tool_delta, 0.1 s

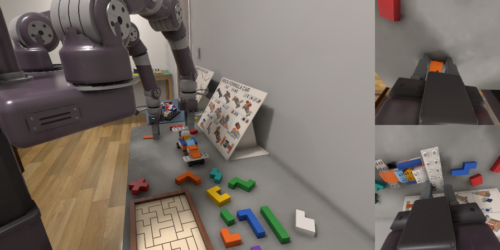R -1 343 867, 0 100 -1, -30 1 96, 31. L -174 434 979, 0 100 0, 6 0 -100, 45. Base. Camera 447, -1 37 93, 100 3 0

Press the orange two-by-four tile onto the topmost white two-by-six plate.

R500500501500500500469 L500500500501501500460 B500500500
